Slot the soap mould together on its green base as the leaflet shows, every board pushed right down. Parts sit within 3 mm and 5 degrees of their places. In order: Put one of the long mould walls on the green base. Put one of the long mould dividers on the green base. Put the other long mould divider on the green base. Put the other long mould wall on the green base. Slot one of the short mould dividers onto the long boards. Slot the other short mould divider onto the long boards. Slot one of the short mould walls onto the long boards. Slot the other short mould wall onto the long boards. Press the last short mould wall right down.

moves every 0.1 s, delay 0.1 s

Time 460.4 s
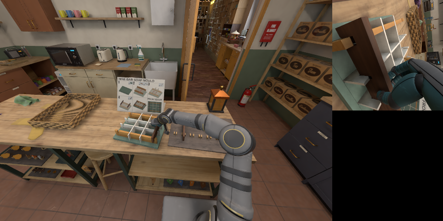C540 R483642383518588544404506526007t514530603i519550603m504550602e552574304 E505539

R501511500
R501512500
R501512499
R501511500
R501507500
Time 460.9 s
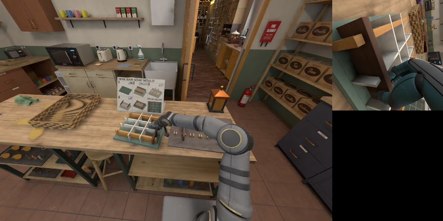C540 R483647383518588544404506526007t514530603i519550603m504550602e551575305 E505539

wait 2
Rt500508498i499496499m500496499
Rt500503499i500499499m500499499
R501499500t500499500i500501500m500501500
Rt500499500
Rt500498500i500502500m500502500
R501497500t500498500i500502500m500502500
R500489500t500497500i501503500m500503500
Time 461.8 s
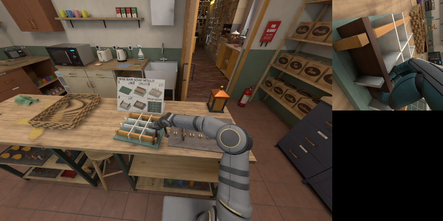C540 R483648383518588544404506526012t513527603i519552603m504552602e551575305 E505539

R501479500t500496500i500502501m500503501e506498497
R505465501t500495501i499503501m500503502e511496494
R513456503500500501500t499495501i498503502m500503503
R530459506500499501500i499503501m500503502
R547470510501497502500
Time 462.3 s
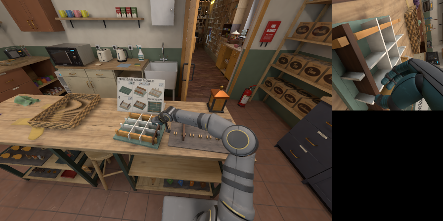C540 R487634384517588545404506526023t513521604i518557605m504557604e557573302 E505539

R560484513502496502500i500501500m500502501
R565494514502496502500t500499500
R566500514501496502500i499501500
R565502514501496502500
R562506514501496502500e534531494
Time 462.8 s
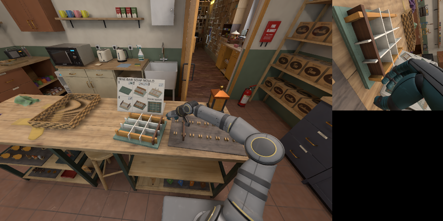C540 R514630389511587548402502520025t513520604i518558605m504558605e574581297 E505539

R557510513502497502500
R542515509501498501500
R525516505501498501500
R511512502500499500500
hold
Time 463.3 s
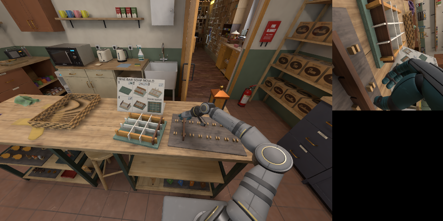C540 R531636393508587550401500516026t513520604i517559605m504558605e583591296 E505539

hold
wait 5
R499499500
hold
hold
hold
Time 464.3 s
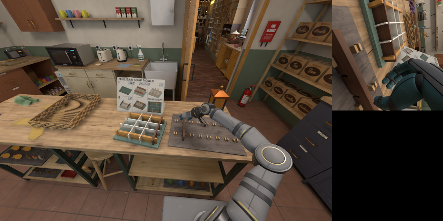C540 R531636393508587549401500516026t513520604i517559605m504558605e583591296 E505539

R500506500
R500513500
R500522500
R500527500
R500527500
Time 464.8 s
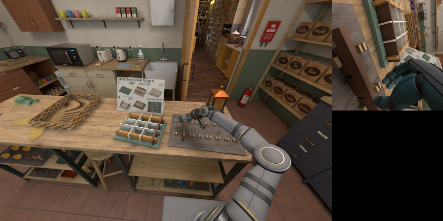C540 R531642393508587549401500516026t513520604i517559605m504558605e583593296 E505539

R500523500
R500519500
R500516500
R500510500
R500505500
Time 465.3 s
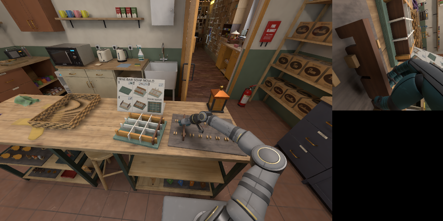C540 R531651393508587549401500516026t513520604i517559605m504558605e584596297 E505539

hold
hold
hold
Rt501505500i501497500m499497500
Rt500506500i501494499m499494498
Rt501510498m500494498
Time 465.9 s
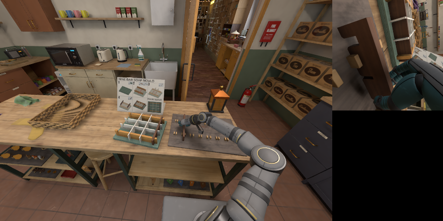C540 R531651393508587549401500516020t513523604i518556605m503556605e584597297 E505539

Rt501510498i500494499m500494498
Rt501510497i500494498m500494497
Rt501508498i500494498m500495497
Rt501510497i500494498m501495497
Rt500510497i500494498
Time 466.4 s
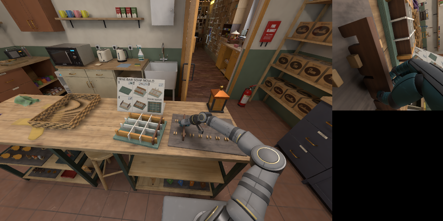C540 R531651393508587549401500516008t514530603i519551604m503551602e584597297 E505539

hold
hold
R500492500
R500484500
R501471500
R501462500
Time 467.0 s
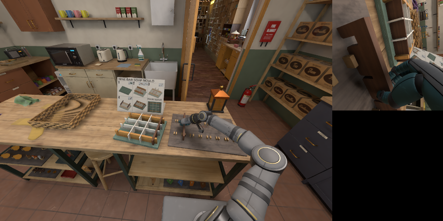C540 R531647393508587549401500516008t514530603i519551604m504551602e584595297 E505539

R500457500e497487496
R500457500
R500465500
R500475500
R500486500
